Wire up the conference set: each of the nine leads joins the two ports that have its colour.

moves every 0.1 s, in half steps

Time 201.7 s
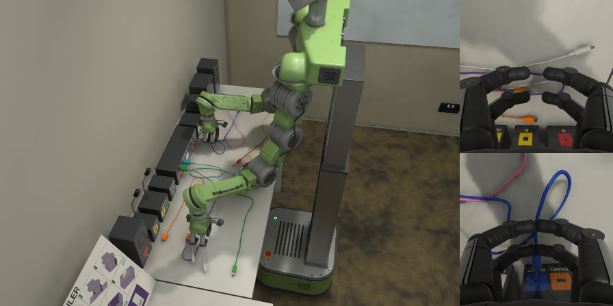C544 R464841624504600499476500403000t519493631i518507632m482507631r482492631e538786632 L460831476500600500477500403015t519515630i518485630m482484630r482515630e520787521

R500498504
R498498505500498500500
R496500505
R493502504
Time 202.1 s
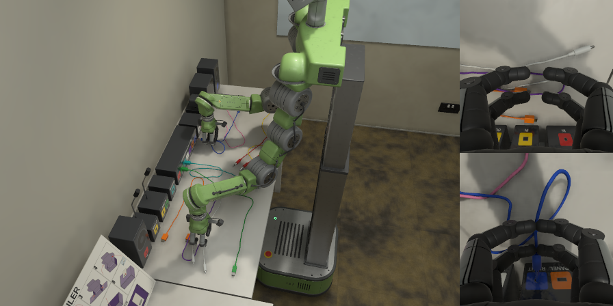C544 R463841625505600499477500403000t519493631i518507632m482507631r482492631e537785633 L460831476500600500477500403015t519515630i518485630m482484630r482515630e520787521

R491502505
R491500505
R491498505
R491496505
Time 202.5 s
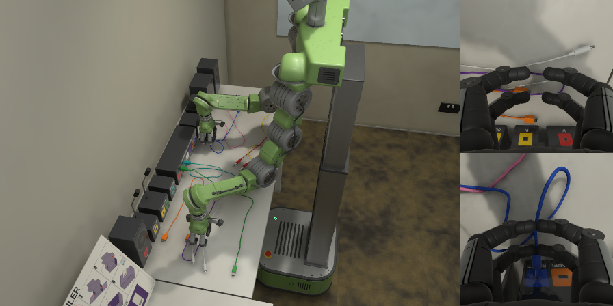C544 R461842625505600499477500403000t519493631i518507632m482507631r482492631e535785633 L459832476500600500477500403015t519515630i518485630m482484630r482515630e520787521

R495498503
Rt500510494i500485490m500486491r500514491
Rt500511492i500483487m500484489r500516489
Rt500513491i500480485m500481487r500519487
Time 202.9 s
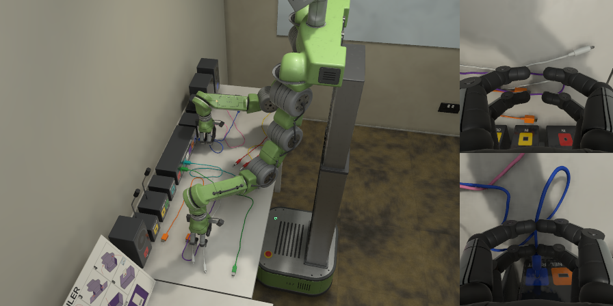C544 R460842625505600499477500403000t519493631i518507632m482507631r482492631e534785633 L460831476500600500477500403015t519515630i518485630m482484630r482515630e520787521

Rt500514490i500478483m500479485r500521485
R497496502t500516488i500476481m500477483r500523483
R489494504t500517487i500474479m500475481r500525481
R483494507
R479494507i500475480m500477482r500524482
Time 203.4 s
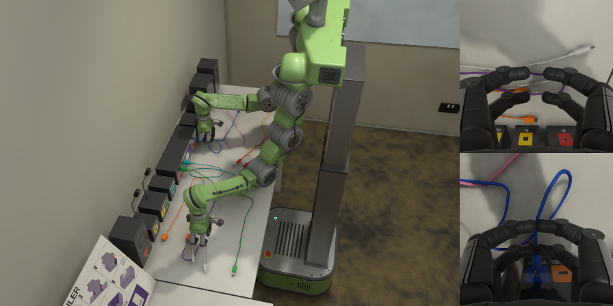C544 R459841626505600499477500403000t519493631i518507632m482507631r482492631e532784633 L460831475500600500477500403015t519515630i518485630m482484630r482515630e520787521

R485498506t500514490i500478483m500480485r500521485
R487494505t500512492i500481487m500483489r500517489
Rt500509494i500485490m500487491r500514491
Rt500507496i500489493m500491494r500510494
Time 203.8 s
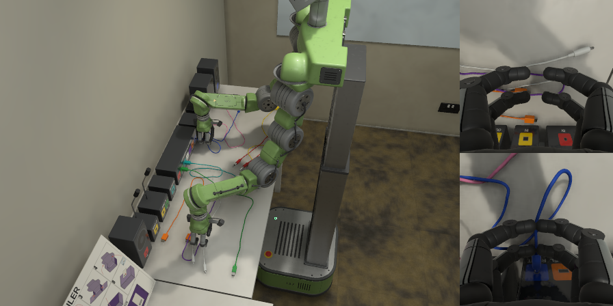C544 R458841626505600499477500403000t519493631i518507632m482507631r482491631e531783633 L460831475500600500477500403015t519515630i518485630m482484630r482515630e520787521

Rt500505497i500491495m500493496r500508496
R491496505t500506496i500490494m500492495r500509495
R497498504i500489493m500491494
R501496502t499507496m500490494r500510494
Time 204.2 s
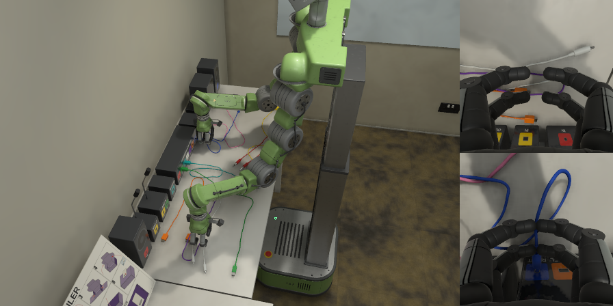C544 R458841626505600499477500403000t519493631i518507632m482508631r482492631e531784633 L460831475500600500477500403015t519515630i518485630m482484630r482515630e520787521

R501494502t499508495i500487492m500489493r500511493
R499492503i500487491m500488492r500512492
R495492503t500509494i500486491m500487492r500513492
R490494503i500485490m500486491r500513491
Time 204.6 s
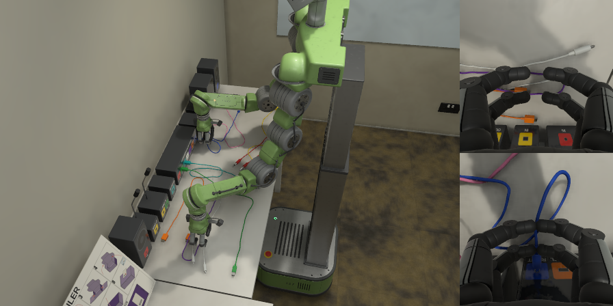C544 R458841626505600499477500403000t518493631i518507632m482508631r482492631e532784633 L459832476500600500477500403015t519515630i518485630m482484630r482515630e520787521

R488494502r500514491
R486494503t500510493i500484489m500485490r500515490
R483496507i500483488m500484489
Rt500511493i500482488r500516489
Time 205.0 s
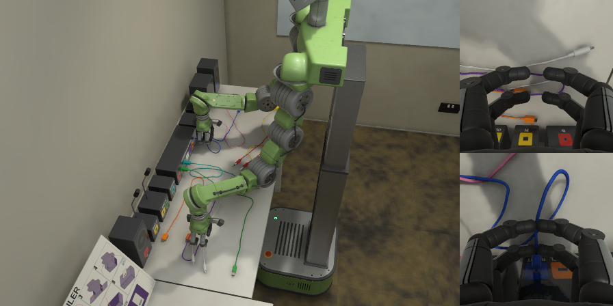C544 R458841626505600499477500403000t519493631i518507632m482508631r482491631e530783633 L460831475500600500477500403015t519515630i518485630m482484630r482515630e520787521

Rt500512492i500482487m500483488r500517488
R489496504i500481486m500482487
Rt500512491i500480485r500519487
Rt500513491m500481487
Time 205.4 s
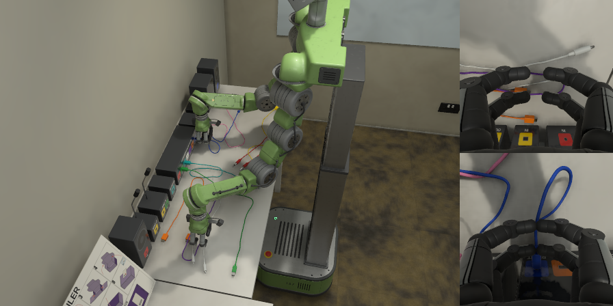C544 R456841626505600499477500403000t519493631i518507632m482507631r482491631e530783633 L460831476500600500477500403015t519515630i518485630m482484630r482515630e520787521

R493494504t500513490i500479484m500480486r500520486
R487494505t500514490i500478483m500480485r500521485
R479494507m500479484r500521484
R474492507t500514489i500477482m500478484r500522484
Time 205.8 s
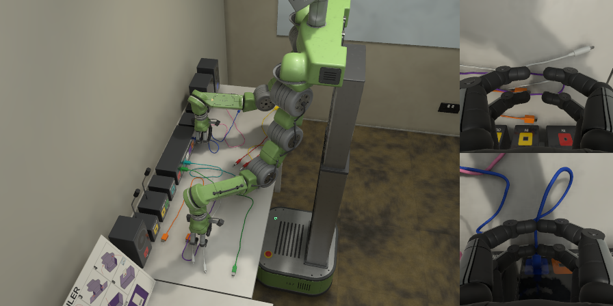C544 R455841627505600499477500403000t519494631i518507632m482507631r482491631e528782633 L460831475500600500477500403015t519515630i518485630m482484630r482515630e520787521

R474490507t500515489i500476481m500478483r500523483
R473490508m500477482
Rt499516488i500475480r500524482
Rm500476481r500525481
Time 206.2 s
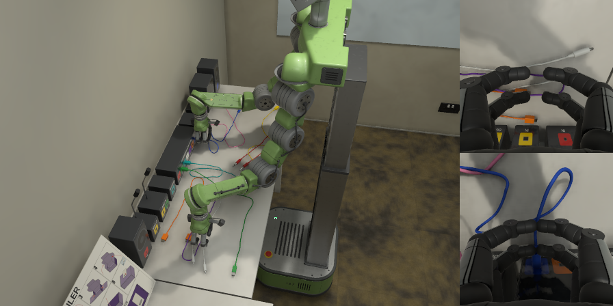C544 R455841626506600498476500403000t519494631i518507632m482507631r482491631e527782633 L461831475499600500477500403015t519515630i518485630m482484630r482515630e520787521

Rt500517487i500474478m500475480r500525480
Ri500474479
R473490508
R471490509
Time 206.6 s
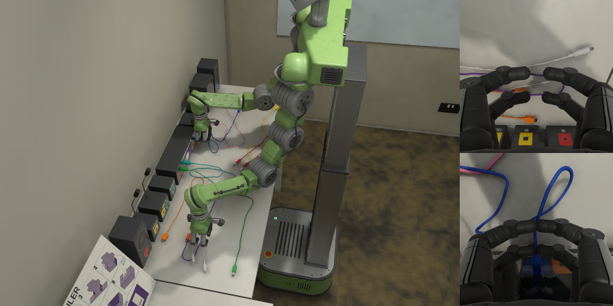C544 R455841626506600498476500403000t519494631i518507632m482507631r482491631e527782633 L460831475499600500477500403015t519515630i518485630m482484630r482515630e520787521

hold
R471488509i500473478
R479490507
R485494506
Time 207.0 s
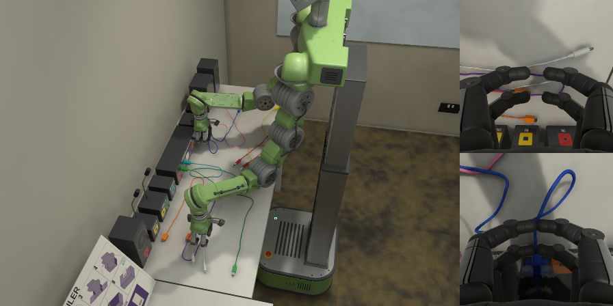C544 R455841626506600499477500403000t519494631i518507632m482507631r482491631e527782633 L460831475499600500477500403015t519515630i518485630m482484630r482515630e520787521

R491496505
R495496503
R495496503
hold
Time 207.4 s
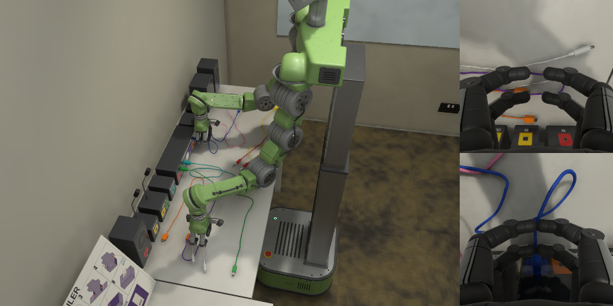C544 R455841626505600499477500403000t519494631i518507632m482507631r482491631e529782633 L460831476500600500477500403015t519515630i518485630m482484630r482515630e520787521

hold
Rt499515488i500476480m500478482r500523482
Rt499506494i500487490m500489491r500513491
Rt499495499i500502497m500503498r500499498
Rt500491500i500508499m500508500r500494500
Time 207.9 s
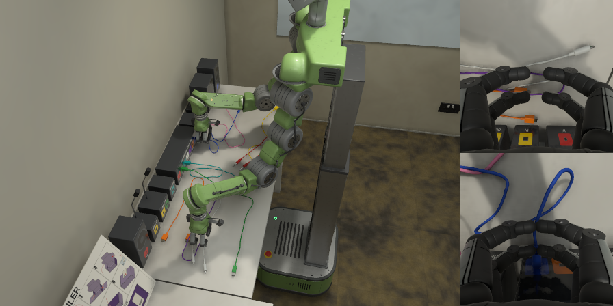C544 R455841627505600499477500403000t518491629i518507630m482509630r482491630e529782633 L460831476500600500477500403015t519515630i518485630m482484630r482515630e520787521

Rt500491501i500510500m500509500r500493500
Rm500508501r500493501
Rt500498500i500503500m500508501
Rm500503501r500499500
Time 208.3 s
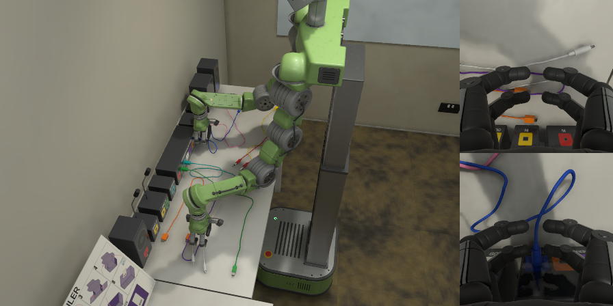C544 R454841627505600499477500403015t518484630i518516630m482517630r482484631e528782633 L459832476500600500477500403015t519515630i518485630m482484630r482515630e520787521

Rt500501500i500499500m500499501r500501500
hold
R507486501m500498500
R512464500
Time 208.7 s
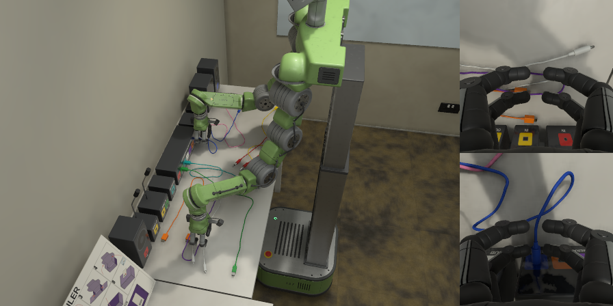C544 R455839627504600499477500403014t518485631i518515630m482515631r482485631e529782633 L460831476500600500477500403015t519515630i518485630m482484630r482515630e520787521

R526450510500512500500
R548452528500532500500
R561468551500550500500
R561484569500562500500
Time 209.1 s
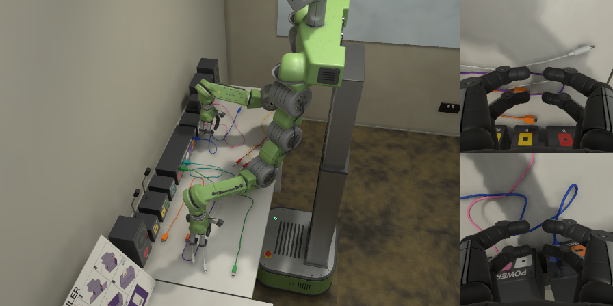C544 R465830634503600498452500412014t518485631i518515630m482515631r482485631e537783635 L460832475500600500477500403015t519515630i518485630m482484630r482515630e520787521

R557496578500572500500
R554502580503578501500
R549504583503580501500
R541502585502582499500
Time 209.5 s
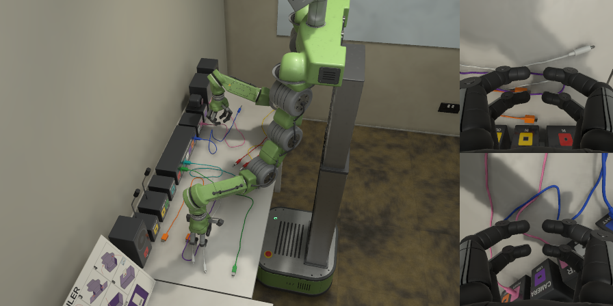C544 R474830649500600498415499447014t518485631i518515630m482515631r482485631e547787639 L460831476500600500477500403015t519515630i518485630m482484630r482515630e520787521

R532500590502582499500
R522500597503578501500
R521504598502574499500
R526510596503568498500
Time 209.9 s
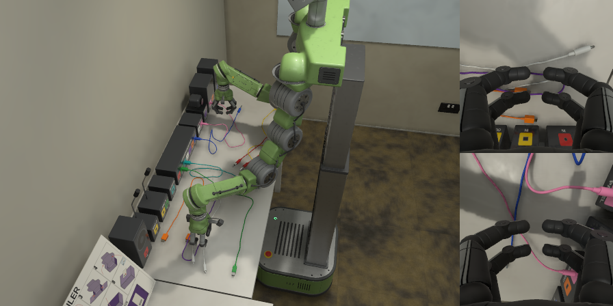C544 R480830669499600498400499503014t518485631i518515630m482515631r482485631e549789643 L460831476500600500477500403015t519515630i518485630m482484630r482515630e520787521

R538526577503554498500
R554548543503536501500
R556556514503520501500
R546550500
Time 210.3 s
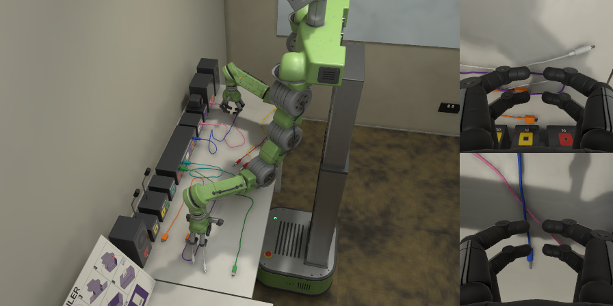C544 R491841680500600500406500534014t518485631i518515630m482515631r482485631e556792643 L460831476500600500477500403015t519515630i518485630m482484630r482515630e520787521

R529534498
R512516498
R503504501500500500500
hold
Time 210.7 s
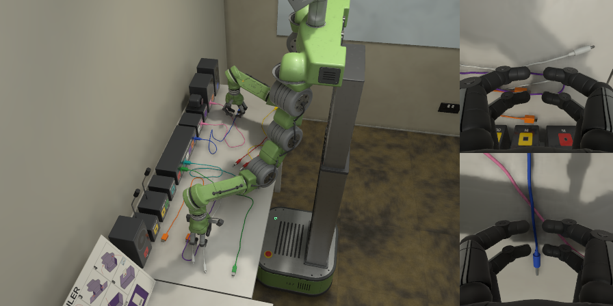C544 R493844679500600500406500534014t518485631i518515630m482515631r482485631e559793641 L460831476500600500477500403015t519515630i518485630m482484630r482515630e520787521

hold
hold
R508502514
R513508527
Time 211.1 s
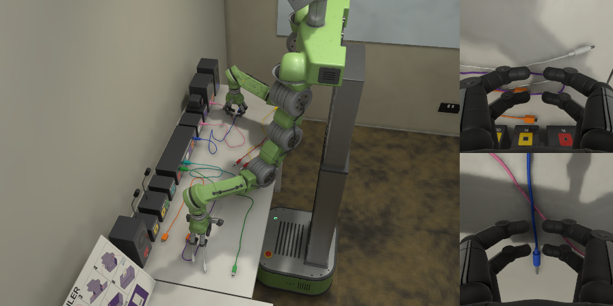C544 R494845681500600500406500534014t518485631i518515630m482515631r482485631e559793641 L460831476500600500477500403015t519515630i518485630m482484630r482515630e520787521

R513516527
R510522522
R506522515
R504520507
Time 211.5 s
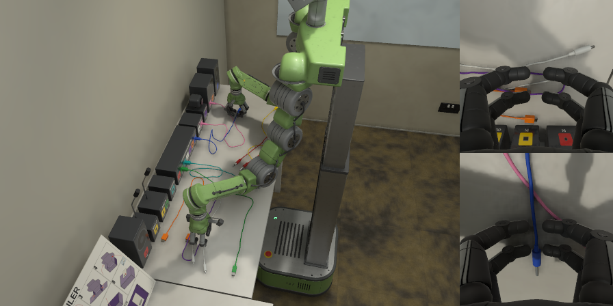C544 R495849685500600500406500534014t518485631i518515630m482515631r482485631e559794642 L460831476500600500477500403015t519515630i518485630m482484630r482515630e520787521

R504512503
R503504501
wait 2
Rt500502500i500497500m500497500r500503500
Rt500505500i500495500m500495500r500505500
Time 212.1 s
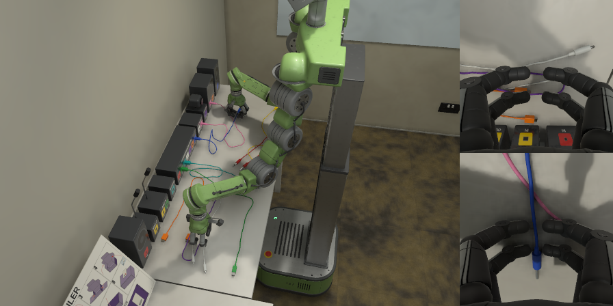C544 R495850685500600500406500534013t518485631i518515631m482515631r482485631e559794642 L460831476500600500477500403015t519515630i518485630m482484630r482515630e520787521

Rm500495500r500505500
Rt500504500i500495500m500495500r500505500
Rt500503500i500495500m500495500r500505500
Rt500503500i500495500m500495500r500505500
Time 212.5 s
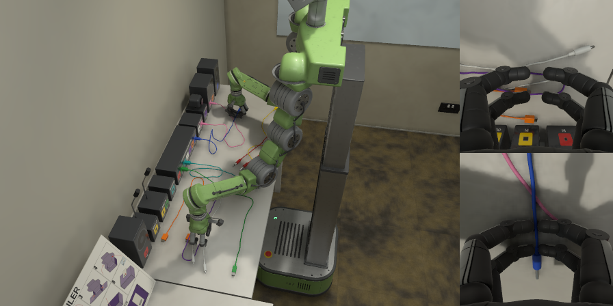C544 R495850685500600500406500534002t518491631i518509631m482510631r482490631e559794642 L460831476500600500477500403015t519515630i518485630m482484630r482515630e520787521

Rt500504500i500495500m500500499r500500499
Rt500505500i500494500
Rt500505499i500494499
Rt500503497i500494496m500495497r500506497
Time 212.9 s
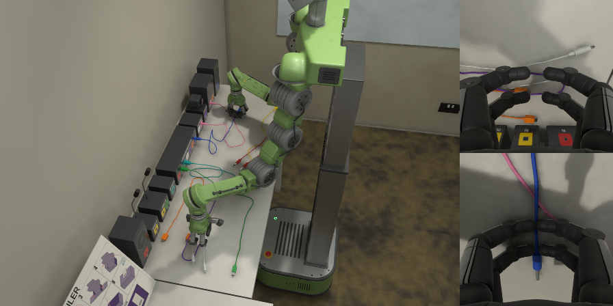C544 R495850685500600500406500534000t518492632i518508633m482510631r482490631e559794642 L460831476500600500477500403015t519515630i518485630m482484630r482515630e520787521

Rt500510492i500484488m500485491r500516491
Rt500516487i500476480m500477484r500523484
Rt500514490i500479484m500480487r500519487
Rt500510493i500484489m500486492r500514492
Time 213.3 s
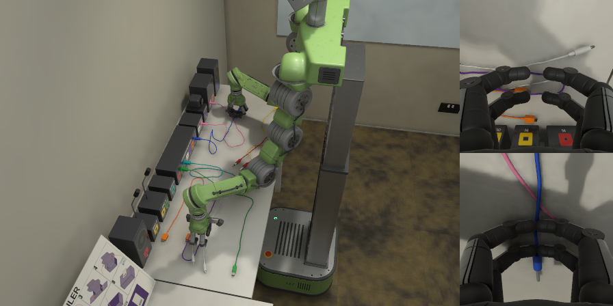C544 R495850685500600500406500534000t519493631i518507631m482508630r482492630e559794642 L460831476500600500477500403015t519515630i518485630m482484630r482515630e520787521

Rt500508494i500486491m500488494r500512494
Rr500512493
Rt500509494m500488493
hold
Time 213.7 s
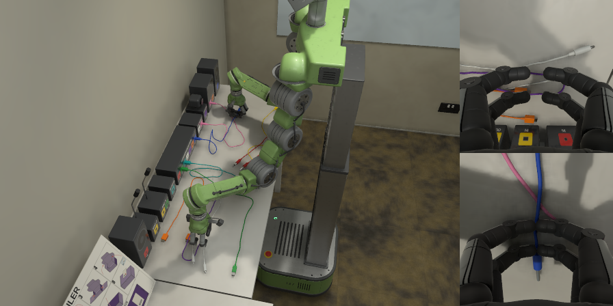C544 R495850685500600500406500534000t519493631i518507631m482508630r482492630e559794642 L460831476500600500477500403015t519515630i518485630m482484630r482515630e520787521

R503498501
R503492501
R503482501
R501470502
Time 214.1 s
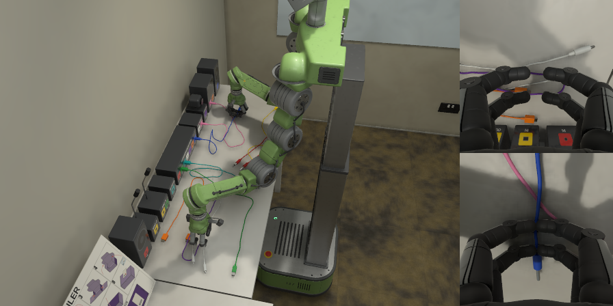C544 R496849685500600500406500534000t519493631i518507631m482508630r482492630e559794642 L460831476500600500477500403015t519515630i518485630m482484630r482515630e520787521

R501466502
R502476499
hold
hold
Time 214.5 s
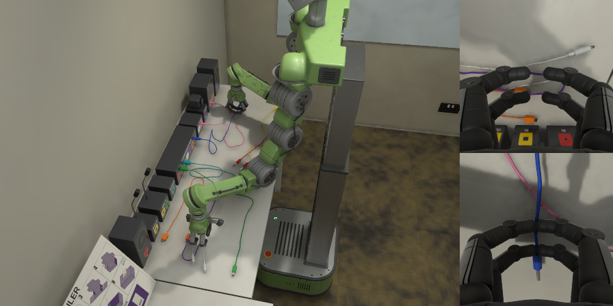C544 R496844685499600500406499534000t519493631i518507631m482508630r482492630e558793642 L460831476500600500477500403015t519515630i518485630m482484630r482515630e520787521

R501500502
hold
hold
R492478514
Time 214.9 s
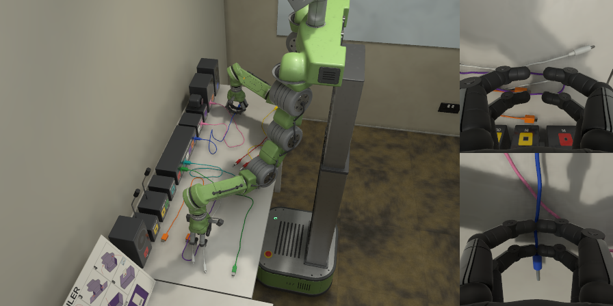C544 R495844685500600500406500534000t519493631i518507631m482508630r482492630e558793642 L460831476500600500477500403015t519515630i518485630m482484630r482515630e520787521

R483458530500496500500
R484442550500470500500e462472535 Le500502500
R495440565499442498500
R511458574497422499500t500510493i500485490m500487492r500513492
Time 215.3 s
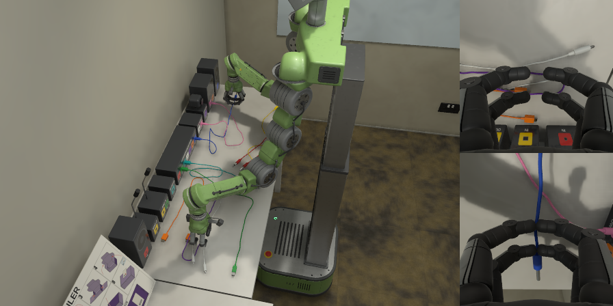C544 R493833695500600500401500512000t519493631i518507631m482508630r482492630e551788649 L459831476500600500477500403015t519515630i518485630m482484630r482515630e520787521

R526484579497410499500t500511492i500482488m500484490r500516490
R524496585498406501500t500513491i500480486m500482488r500518488
R517498591498404501500t500514489i500478483m500480485r500520485
R510498600499404498500t500516488i500476481m500478484r500522484
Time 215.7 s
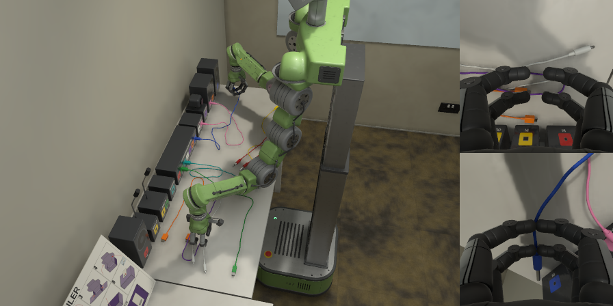C544 R497831713501600497415499447000t519493631i518507631m482508630r482492630e547783659 L460831476500600500477500403015t519515630i518485630m482484630r482515630e520787521

R502502602501404497500t500517486i500474478m500476481r500524481
R487520596501408497500i500474479
R474536585502420499500
R468544554503450501500
